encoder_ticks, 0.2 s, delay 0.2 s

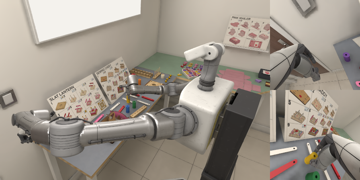R joints 43 31 -46 101 15 -109 91, 679 -202 889, 0 0 -100, 74 -67 0, 11, tips 15 31 134, 16 70 135, 7 48 73, -11 44 65. L joints 81 81 -98 72 -96 41 -137, 703 549 973, 0 0 -100, -90 -43 0, 6, tips 17 -34 123, 18 -67 124, 7 -47 80, -11 -43 71. Torso joints 727. Base. Camera -120 757 1720, 52 -68 -52, -79 -61 2
2543,2396,1524,3196,2223,810,3084,11,15,31,134,16,70,135,7,48,73,-11,44,65,2970,2972,936,2866,952,2514,486,6,17,-34,123,18,-67,124,7,-47,80,-11,-43,71,727,0,0,2048

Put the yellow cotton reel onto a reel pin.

2553,2397,1537,3208,2231,788,3076,0,19,64,121,22,38,121,7,49,68,-11,46,60,2971,2972,936,2866,952,2514,487,6,17,-34,123,18,-66,124,7,-47,80,-11,-43,71,727,0,0,2048
